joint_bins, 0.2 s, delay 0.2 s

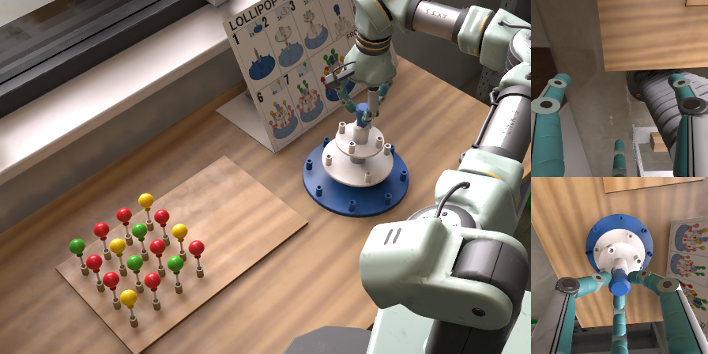R joints 68 108 -73 92 -116 104 -163, 228 -674 950, 0 0 -100, 43 -90 0, 28, tips 0 -22 146, 19 11 146, -19 10 146. L joints 116 41 -90 113 -107 121 -59, 415 180 1103, 0 0 -100, 0 -100 0, 142, tips 0 82 147, 71 -41 147, -71 -41 147. Torso joints 338. Base. Camera 87 348 1887, 21 -64 -74, -95 -31 0

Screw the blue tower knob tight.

137 128 122 130 123 131 168 21 128 128 128 128 128 128 128 128 128 127 128 128 128 128 128 128 255 128 128 128 128 128 128 128 128 128 129 128 128 128
